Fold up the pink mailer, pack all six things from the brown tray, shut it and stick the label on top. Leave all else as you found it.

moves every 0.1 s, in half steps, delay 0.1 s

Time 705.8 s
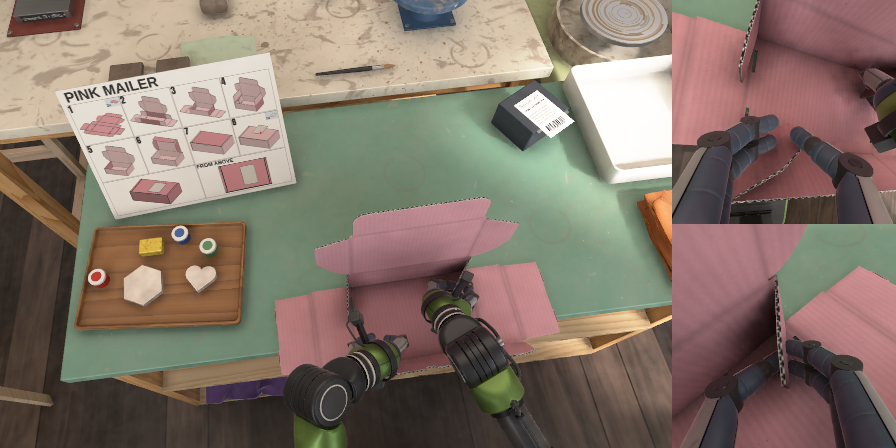C564 R551737329534572560587500451000t500495644i512508646m488509645e593716217 L513726298516588545595474518012t500515646i512486647m488486647e492717192

L474436499501504492500t500504500i500496500m500497500
L423432500495496475500t500512500i500488500m500487500
L387456487491492460500t500519500i500480500m500477499
L367480472489490450500t500525500i500474500m500474500
L363492466489490446500t500523500i500476500m500477500
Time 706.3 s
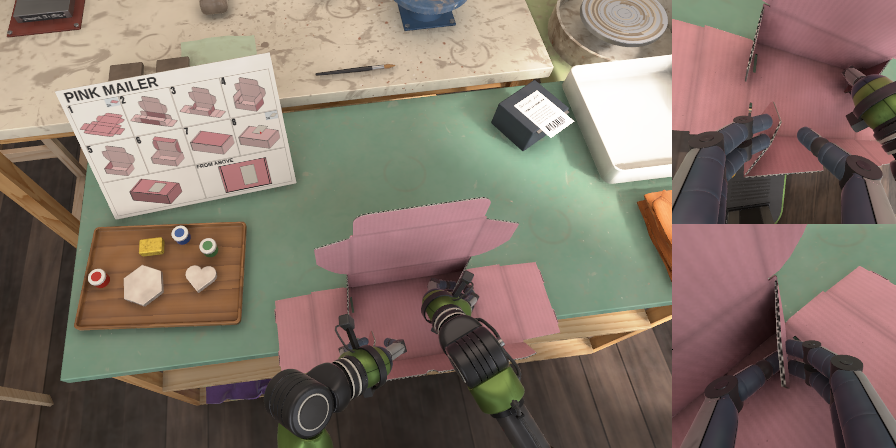C564 R551737329533572560587500451000t500495644i512508646m488509645e593716217 L506716294525586544592465516033t500526646i512477647m488475647e491717194

L372510463495486445500i500483500
L386534463501480448500t500508499
L411566460510472453500
L435590461518466458500
L451604461521462462500
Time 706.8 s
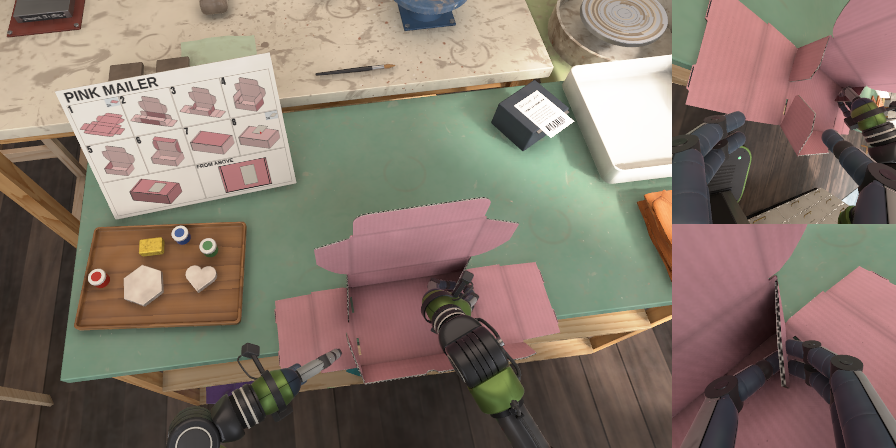C564 R551737329534572560587500451000t500495644i512508646m488509645e593716217 L480719286552570548568431526079t500548646i512452647m488452647e491717191

L459610462523460463500
L463614463523460465500
L470618466523462467500
L501620480518472474500
L533618498510482483500
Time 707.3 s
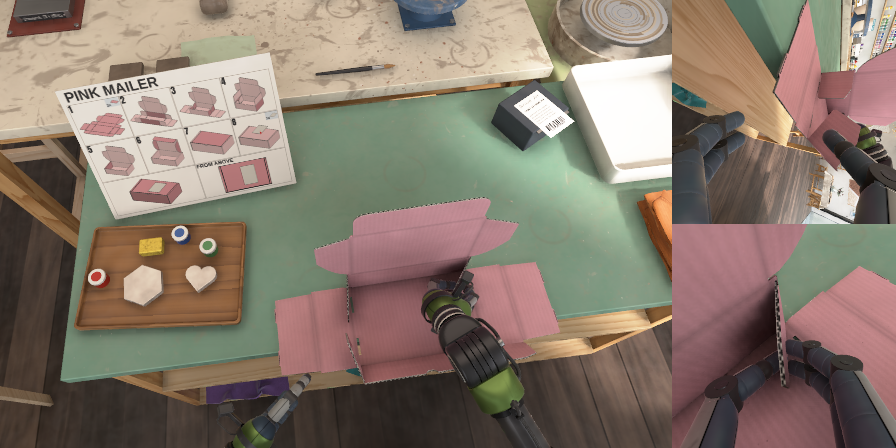C564 R551737329534572560587500451000t500495644i512508646m488508645e593716217 L471742277551543574537411526079t500549645i512452647m488452647e503716181

L549600511
L545576512500496498500
L529544508
hold
hold
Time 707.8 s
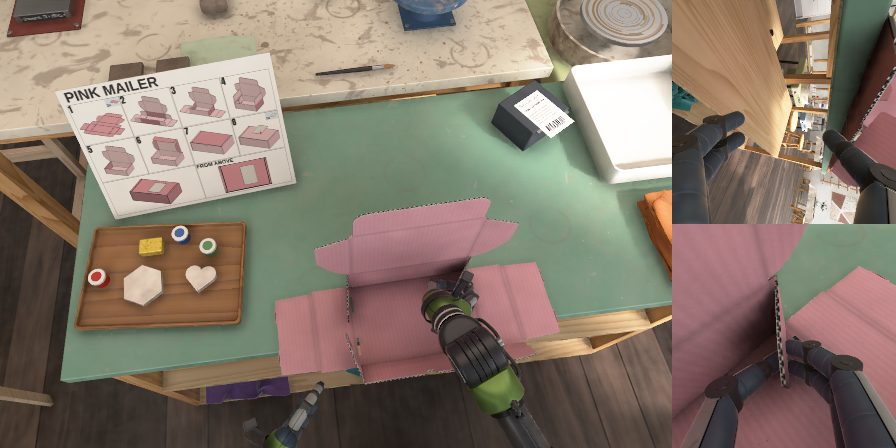C564 R551737329534572560587500451000t500495644i512508646m488508645e593716217 L478761277548535581528407524079t500549645i512452647m488452647e503716180

L497502504
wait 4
L497502504
hold
hold
hold
R497536496 L499500520
R497534496 L499500536
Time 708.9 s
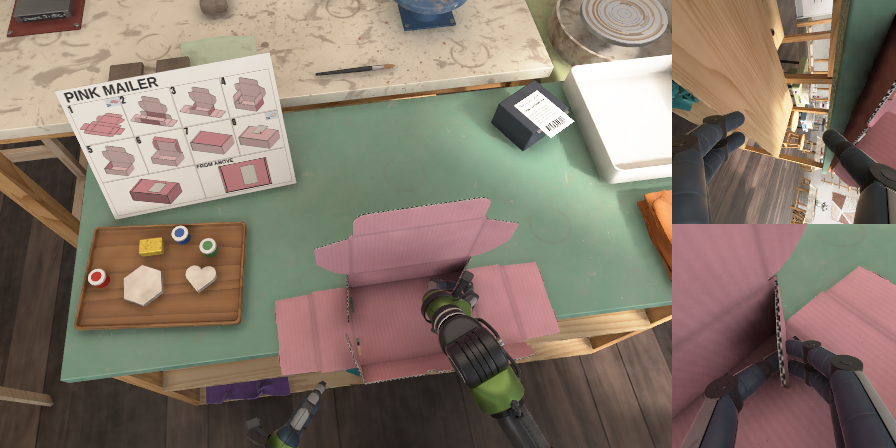C564 R551737329534572560587500451000t500495644i512508646m488508645e593716217 L479762278548535580528407524079t500549645i512452647m488452647e503716180

L500500546
L500498544498498500500t500503500i500498500m500498500
L492482529496498501500
L486468512494498503500t500504500i500496500m500496500
L484460500493498505500t500503500i500496500m500496500
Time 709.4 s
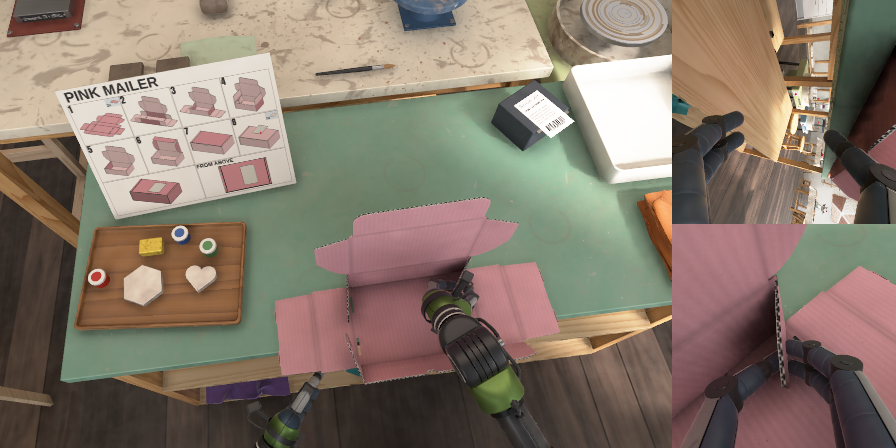C564 R551737329534573560587500451000t500495644i512508646m488508645e593716217 L478761286547536580528407526082t500551645i512451647m488451647e500717182

L488458496491500507500t500504500i500496500m500496500
L492450499487502508500t500504500i500497500m500497500
L496444501482504512500t500505500
L501436504482504512500
L507434507482506514500t500504500
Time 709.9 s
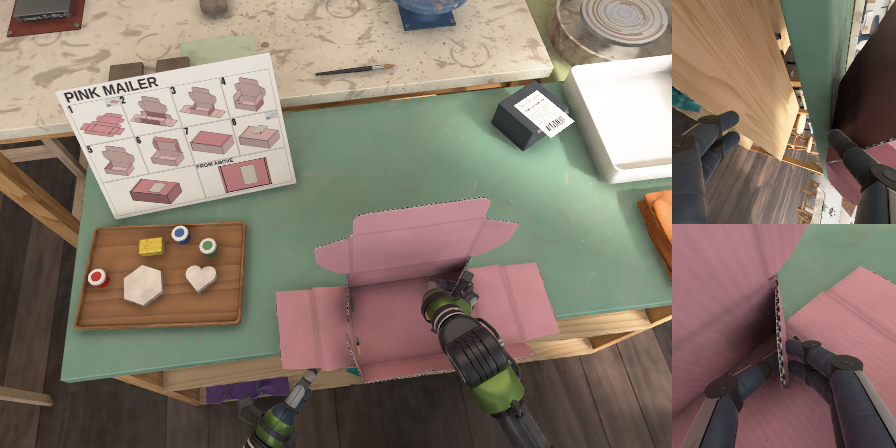C564 R551737329533573560587500451000t500495644i512508646m488508645e593716217 L476749285545548575535413534091t500554646i512446647m488446647e504716178

L509434511484510512500
L508434515488512513500
L508436517490514511500
L514438518490514511500
L518444517492512503500
